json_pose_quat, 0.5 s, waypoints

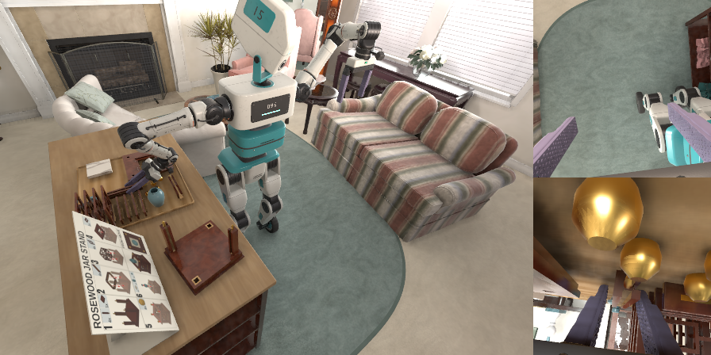R -109 -638 826, -5 -86 -50, 100 -5 0, 40. L 298 324 1267, 0 0 -100, 0 -100 0, 128. Base. Camera 952 -605 1716, -59 45 -67, 56 83 6
{"right": {"position": [-0.109, -0.638, 0.826], "rotation": [0.343, 0.628, 0.597, -0.364], "gripper": 0.040}, "left": {"position": [0.298, 0.324, 1.267], "rotation": [0.000, 1.000, 0.000, 0.000], "gripper": 0.128}, "base": [0.000, 0.000, 0.000]}

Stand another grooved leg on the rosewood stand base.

{"right": {"position": [-0.107, -0.639, 0.836], "rotation": [0.343, 0.626, 0.595, -0.369], "gripper": 0.000}}
